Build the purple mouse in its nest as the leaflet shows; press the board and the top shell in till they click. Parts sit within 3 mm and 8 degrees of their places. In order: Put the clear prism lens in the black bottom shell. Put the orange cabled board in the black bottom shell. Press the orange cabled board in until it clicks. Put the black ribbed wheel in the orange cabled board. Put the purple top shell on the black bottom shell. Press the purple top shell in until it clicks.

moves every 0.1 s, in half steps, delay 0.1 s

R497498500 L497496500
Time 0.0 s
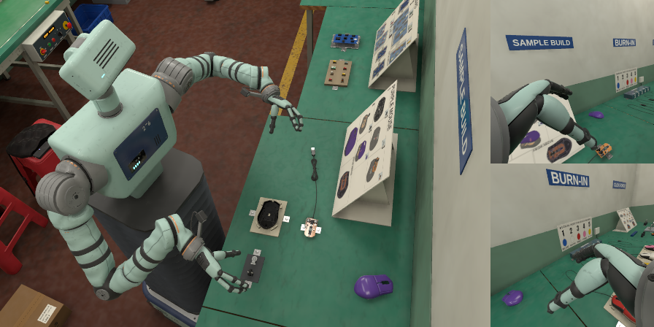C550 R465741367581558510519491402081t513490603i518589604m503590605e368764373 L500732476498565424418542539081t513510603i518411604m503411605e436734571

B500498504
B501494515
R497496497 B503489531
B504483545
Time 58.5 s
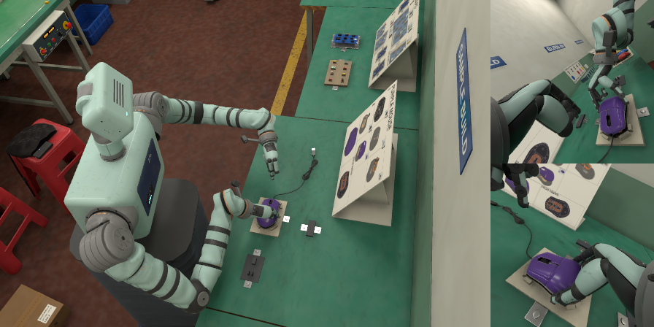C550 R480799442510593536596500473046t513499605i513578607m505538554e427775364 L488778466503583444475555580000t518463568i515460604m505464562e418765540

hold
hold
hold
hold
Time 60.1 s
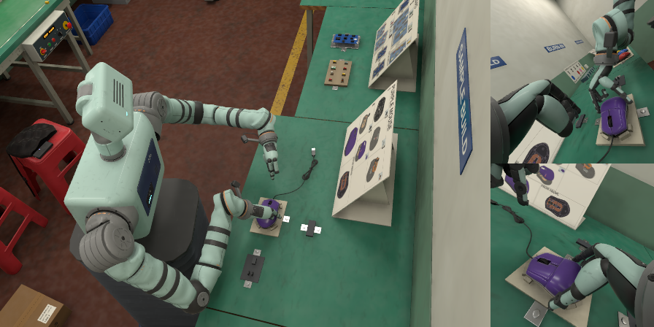C550 R480800442510593536596500473057t513491604i513584606m505537557e427775364 L488778466503583444475555580000t518463568i515460604m505464562e418765540

Rm500500504
Ri500504499
Rm500500502
hold
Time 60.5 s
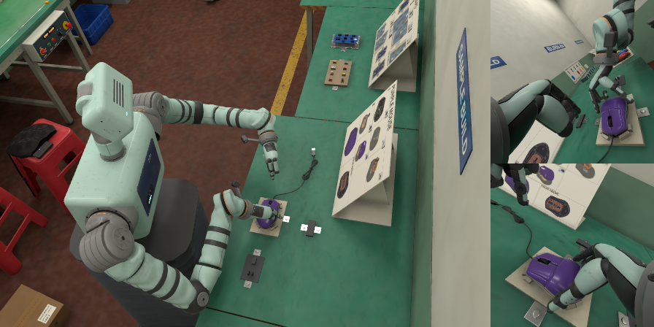C550 R480800442510593536596500473059t513490603i513586605m505537561e427775364 L488778466503583444475555580000t518463568i515460604m505464562e418765540

hold
hold
R497496500 L496498496
R497486500e507496499 L489504477
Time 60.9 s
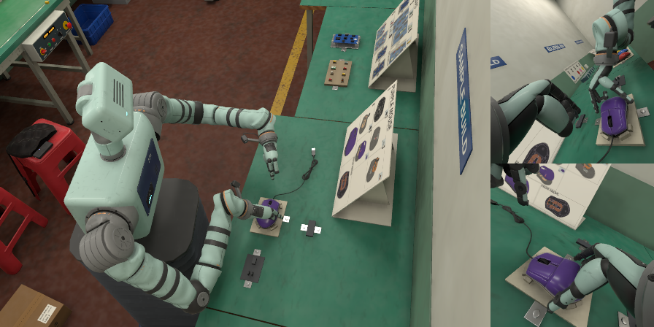C550 R480800442510593536596500473061t513490603i513588604m505537562e427775364 L487778466503583444475555580000t518463568i515460604m505464562e418765540

R499474499 L482510456
R499458496 L477518436
R496446490 L473524426
R490440476e499500499 L474528433501500501500
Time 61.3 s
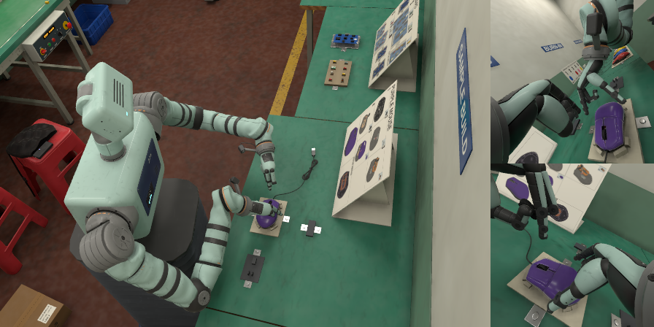C550 R480793442510593536596500473061t513490603i513588604m505537562e428775365 L484782456503583444475555580000t518463568i515460604m505464562e417768536

R486438463e495502489 L480530447
R485452459e490504484 L486530466
R488468462 L492530483
R493482479 L496524493
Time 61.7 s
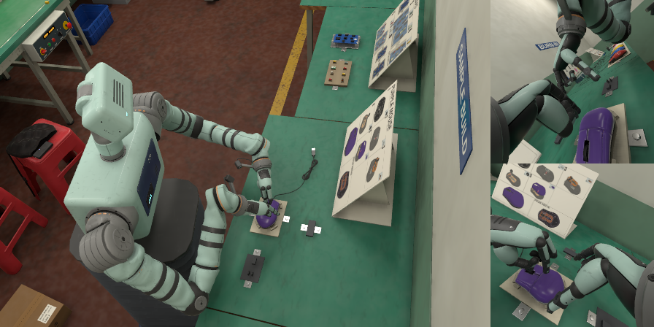C550 R478782434510593537596500473061t513490603i513588604m505537562e426775363 L480789446503583445475554580000t518463568i515460604m505464562e416773530

L497516497
R499498499 L497508500
hold
hold
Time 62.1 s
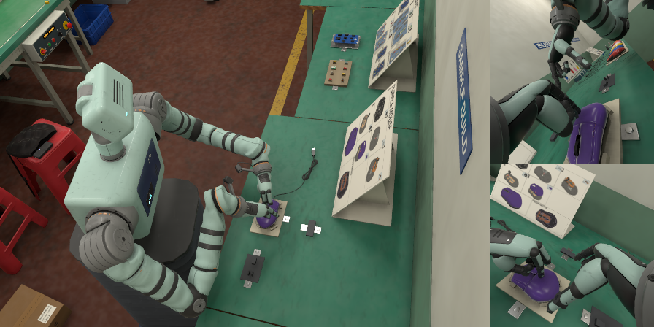C550 R477781433510593536596500473061t513490603i513588604m505537562e425776362 L480793445503583445475554580000t518463568i515460604m505464562e415775528

L499496499
hold
L499498499
L499504499
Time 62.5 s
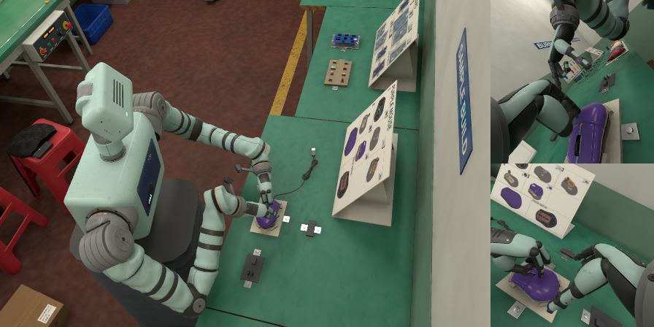C550 R477781433510593536596500473061t513490603i513588604m505537562e425776362 L480793445503583445475554580000t518463568i515460604m505464562e415774528

L497510497
L496514499
L497514500
L499516499i499497501
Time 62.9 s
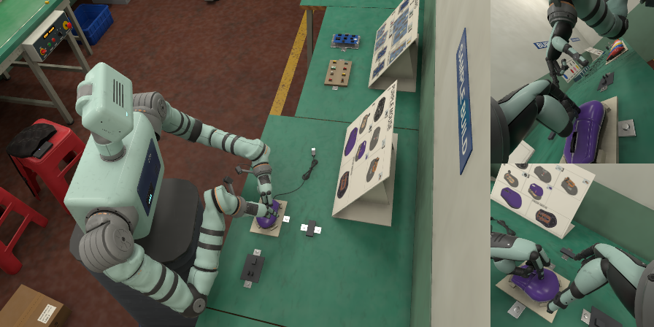C550 R477781433510593536596500473061t513490603i513588604m505537562e425776362 L480795445503583444475554580000t518463568i514459605m505464562e414775527

L499520496
L499522496
L500522497
L500522494i501506499
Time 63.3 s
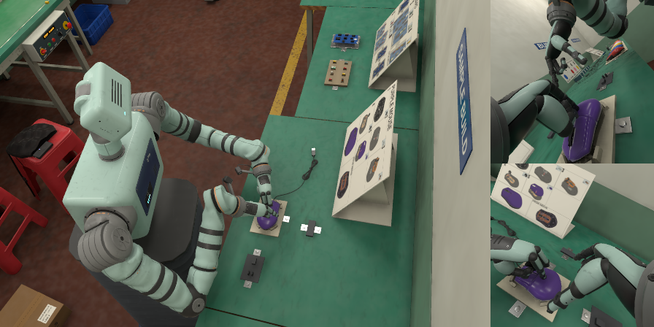C550 R477781433510593536596500473061t513490603i513588604m505537562e425776362 L480796446503582444475555579000t518463568i513452607m505464562e414775527

L502524493i501507498
Li501508498
Li501509498
Li502510497
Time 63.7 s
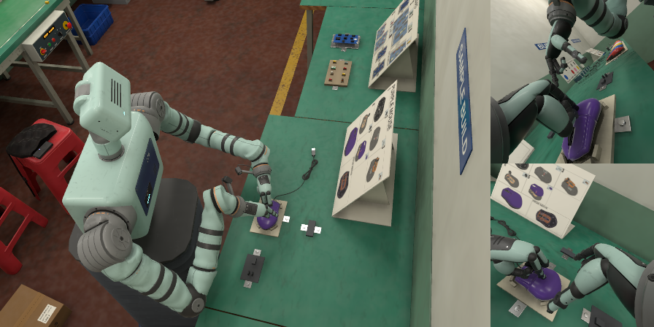C550 R477781433510593536596500473061t513490603i513588604m505537562e425776361 L480796446504582443475556579000t518463568i513452606m505464562e414776526

Li502511497
L502520493i502513496
L500512492i502514495
L499502493i502515495
L499488496i502515495
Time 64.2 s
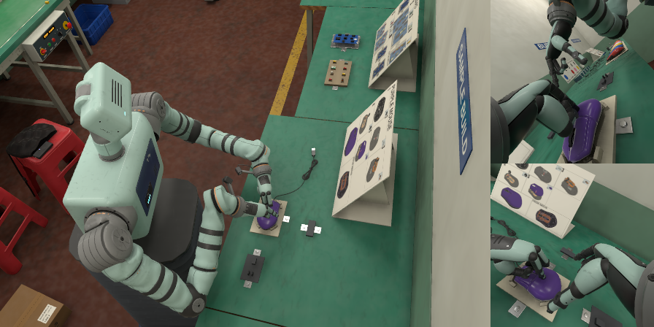C550 R477781433510593536596500473061t513490603i513588604m505537562e425776362 L480796445503582443475555579000t518463568i514455606m505464562e414776526

L499470501
L498444518i502511495e510484521
L499432537i500502499
L500444558i500498501
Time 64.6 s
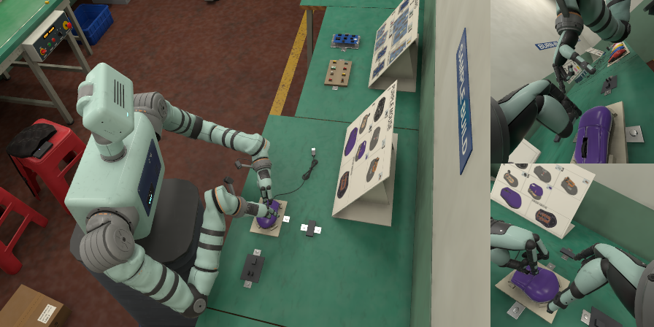C550 R477781433510593536596500473061t513490603i513588604m505537562e425776362 L480788448503583445475554580000t518464568i515466602m505464562e415773530

L503462572i499497501
L503474567
L503482550
L500490525i500499501
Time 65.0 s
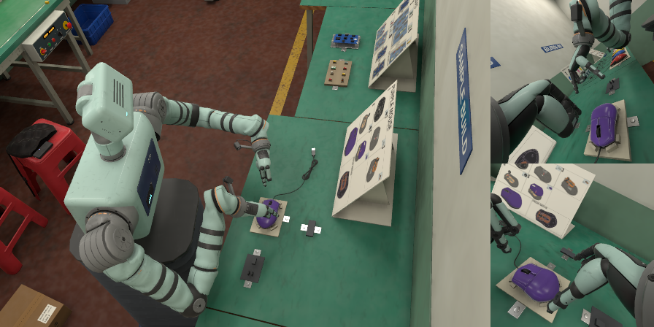C550 R477781433510593536596500473061t513490603i513588604m505537562e425776362 L481780462503583445475554580000t518463568i515463603m505464562e414767539

hold
L499496499
Li499497501
L499498499
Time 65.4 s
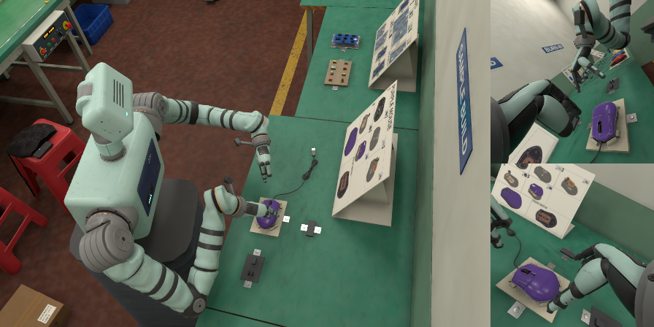C550 R477781433510593536596500473061t513490603i513588604m505537562e425776362 L481779464503583445475554580000t518463568i515462604m505464562e413765541

hold
hold
hold
hold
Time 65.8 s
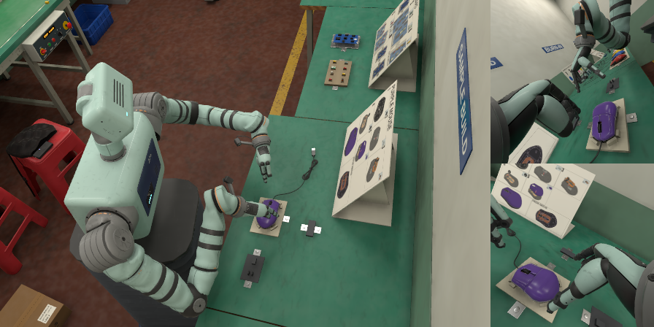C550 R477781433510593536596500473061t513490603i513588604m505537562e425776362 L481780464503583445475554580000t518463568i514460605m505464562e413765541

hold
hold
hold
hold
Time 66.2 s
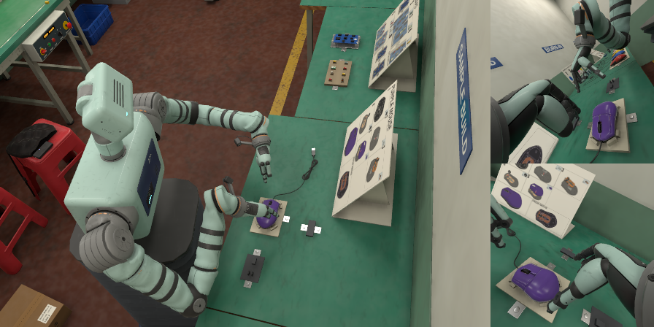C550 R477781433510593536596500473061t513490603i513588604m505537562e425776362 L481780464503583445475554580000t518463568i514460605m505464562e413765541

done
